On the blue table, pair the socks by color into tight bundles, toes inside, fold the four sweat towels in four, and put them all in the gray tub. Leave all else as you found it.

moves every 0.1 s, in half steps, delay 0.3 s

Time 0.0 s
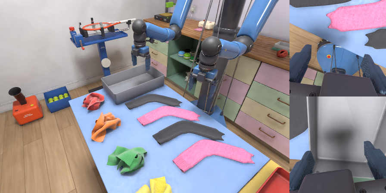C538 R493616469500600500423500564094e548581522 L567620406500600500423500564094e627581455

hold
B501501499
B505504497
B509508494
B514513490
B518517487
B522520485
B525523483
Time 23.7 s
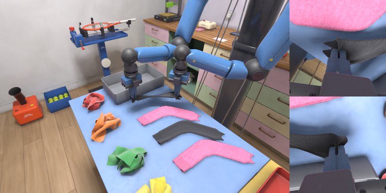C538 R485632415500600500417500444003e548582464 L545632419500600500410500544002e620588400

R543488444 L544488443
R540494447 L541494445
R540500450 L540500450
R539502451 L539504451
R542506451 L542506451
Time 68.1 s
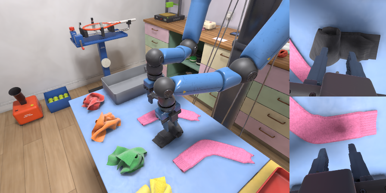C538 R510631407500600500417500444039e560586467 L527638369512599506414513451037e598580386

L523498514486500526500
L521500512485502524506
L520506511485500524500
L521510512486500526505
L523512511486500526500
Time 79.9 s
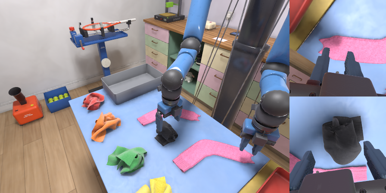C538 R524636371500600500417500444092e557577443 L595637337500600500410500544031e640589402

hold
hold
R499508496
R497516489
R495522485
R495526485
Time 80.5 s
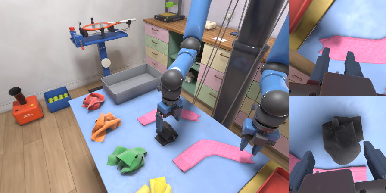C538 R524637370500600500417500444092e557577443 L595637337500600500410500544031e640589402

R497528486
R498532490
R499538496
R499540499
R499534499
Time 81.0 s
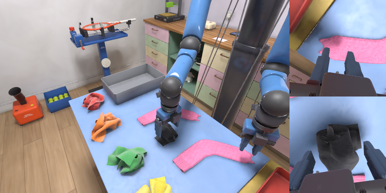C538 R523644366500600500417500444092e555573438 L595637337500600500410500544031e640589402

R499522499
R500510500
R501504501500500503500
hold
R500500500500500500490
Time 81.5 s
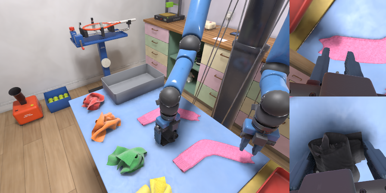C538 R523652366500600500417500444092e554572436 L595637337500600500410500544031e640589402

hold
R500502500
hold
hold
R501500501500500500497
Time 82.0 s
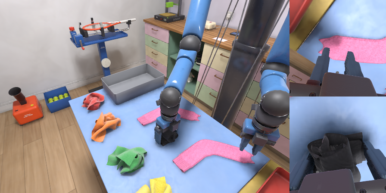C538 R523653366499600500417500444088e554572436 L595637337500600500410500544031e640589402

hold
R500502500
R500502500500500500490
hold
hold
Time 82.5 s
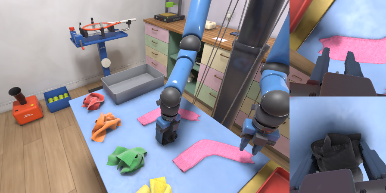C538 R523653366499600500417499444079e554572436 L595637337500600500410500544031e640589402

hold
R500500500501498499490
R501500501
R501502501500500500500
hold
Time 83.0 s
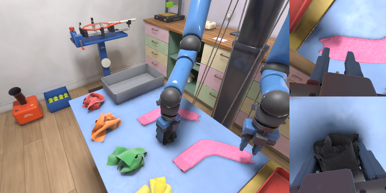C538 R523653366499600500417499444063e554572436 L595637337500600500410500544031e640589402

hold
hold
R500500500500500500490
R501500501
hold
hold
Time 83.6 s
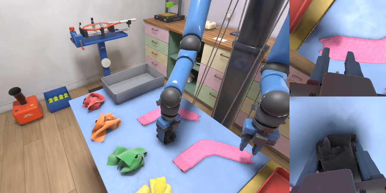C538 R523653366499600500417499444060e554572436 L595637337500600500410500544031e640589402

R500500500500500500497
hold
hold
hold
R500500500501500499490
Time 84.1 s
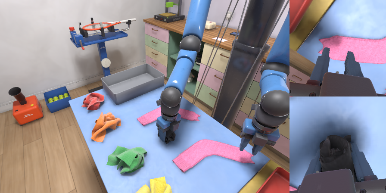C538 R523653366499600500417499444047e554572437 L595637337500600500410500544031e640589402

hold
hold
hold
R501500501500500500490
hold
hold
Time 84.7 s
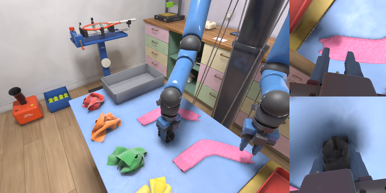C538 R523653366500600501417500444037e554572436 L595637337500600500410500544031e640589402

hold
R500500500500500500493
hold
hold
hold
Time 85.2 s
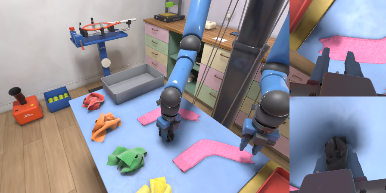C538 R523652366499600500417500444022e554572436 L595637337500600500410500544031e640589402

R500500500500500500494
R500498500
hold
hold
R500500500500500500492
hold
